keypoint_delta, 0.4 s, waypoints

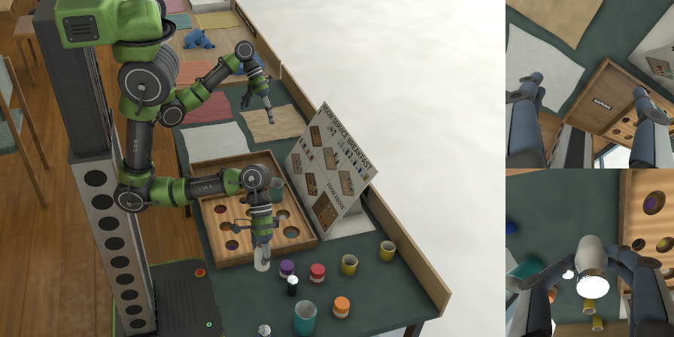R 19 1012 858, 0 100 0, -23 0 97, 38, tips 0 -27 145, 12 27 146, -12 28 146. L 13 942 1492, 0 100 0, 68 0 -73, 126, tips 0 75 145, 12 -74 147, -12 -74 147. Base. Camera 1135, 0 63 77, 100 1 0

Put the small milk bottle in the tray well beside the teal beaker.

R546496654517500526484500475t500512497i500490498m500490497 L500500500500500500500500500 B500500500
